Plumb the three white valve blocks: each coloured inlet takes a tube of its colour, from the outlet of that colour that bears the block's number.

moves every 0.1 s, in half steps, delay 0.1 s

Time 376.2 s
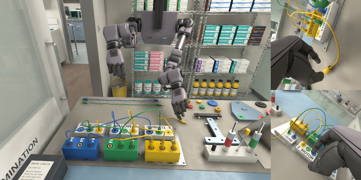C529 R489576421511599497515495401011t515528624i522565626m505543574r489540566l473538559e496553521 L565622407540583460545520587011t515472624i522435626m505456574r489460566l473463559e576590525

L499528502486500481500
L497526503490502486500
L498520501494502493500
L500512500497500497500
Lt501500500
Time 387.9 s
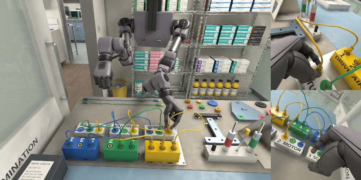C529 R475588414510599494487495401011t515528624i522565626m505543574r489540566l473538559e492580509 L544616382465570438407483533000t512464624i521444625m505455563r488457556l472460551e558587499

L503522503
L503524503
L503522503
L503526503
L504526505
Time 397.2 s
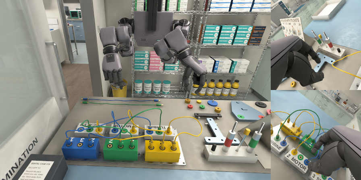C529 R488576403511599497513495401011t515528624i522565626m505543574r489540566l473538559e492561501 L567576394498599488416505554011t515472624i522436626m505456574r489460566l473462559e560566485

L500500500500500500500
hold
B497499497
B489496486
B476491469
L495504505 B463487451
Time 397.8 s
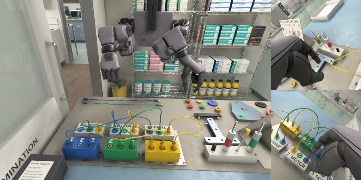C529 R484575406511599496511495401011t515528624i522565626m505543574r489540566l473538559e491561503 L563575396498599488418505556011t515472624i522436626m505456574r489460566l473462559e559566486

B453484438
B448483432
B449483435
B455485442
B466488455
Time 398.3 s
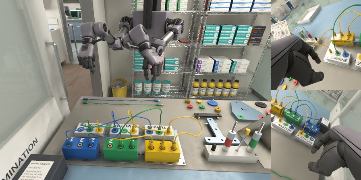C529 R445576450510599494489495401011t515528624i522565626m505543574r489540566l473538559e474561540 L520576422496599489432505573011t515472624i522436626m505456574r489460566l473462559e538566509

B479492472
hold
hold
hold
R499500498
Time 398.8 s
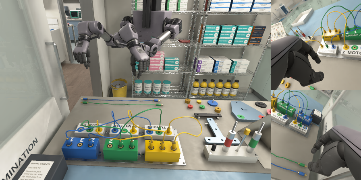C529 R436576465509599494482495402011t515528624i522565626m505543574r489540566l473538559e470561556 L508576432495599489437505577011t515472624i522436626m505456574r489460566l473462559e530566520

hold
hold
hold
R497500503 L494500502 B500500501
R484500511500502500500 L483500505500502500500 B500502504
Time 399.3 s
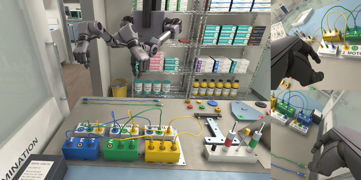C529 R436576464509599494482495402011t515528624i522565626m505543574r489540566l473538559e470561556 L508576432495599490437505577011t515472624i522436626m505456574r489460566l473462559e530566520

R470500521500504500500 L465500509500504500500 B500505509
R456500531500506500500 L450500516500506500500 B500508514
R450502536500508500500 L441500518500508500500 B499509518
R444500538500508500500 L437500519500508500500 B499510519
R446500538500508500500 L437500519500508500500 B499510518
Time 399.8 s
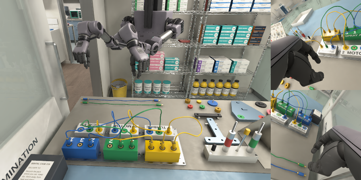C529 R436576464509599493482495402011t515528624i522565626m505543574r489540566l473538559e470564554 L508576432495599490437505578011t515472624i522436626m505456574r489460566l473462559e532563520

R455500531500506500500 L446500517500506500500 B500508515
R466500522 L459500511 B500506512
R481500514 L479500506
R495500504 L494500502500502500500
L499500502
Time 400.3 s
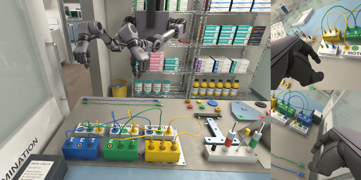C529 R436576464509599493482495402011t515528624i522565626m505543574r489540566l473538559e471567552 L508576431495599490437505577011t515472624i522436626m505456574r489460566l473462559e535558521

hold
R500500500
hold
hold
R498522499500502508500 L500500500
R495548495500504516500
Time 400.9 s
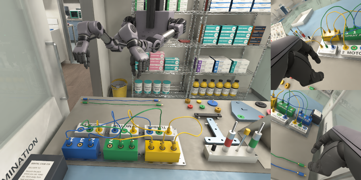C529 R435576464509599493482495402011t515528624i522565626m505543574r489540566l473538559e470568552 L508576432495599490437505578011t515472624i522436626m505456574r489460566l473462559e535558521

R492582492501506527500
R489602491499508535500
R487614491500510539500
R487618491498510540500
R487612489498510540500
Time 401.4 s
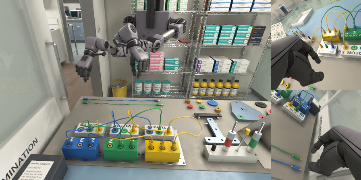C529 R432599462482598494478490403011t515528624i522565626m505543574r489540566l473538559e479579555 L508576432495599490437505578011t515472624i522436626m505456574r489460566l473462559e535558521

R487606489500510537500
R492578492499506527500
R495554495499502519500
R495524497
hold
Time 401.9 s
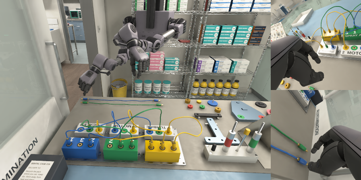C529 R428620460458591495476484404011t515528624i522565626m505543574r489540566l473538559e485586559 L508576432495599490437505578011t515472624i522436626m505456574r489460566l473462559e535558521

hold
R500500500
R500502500501502502500
R500504500500502506500
R502508501501500512500
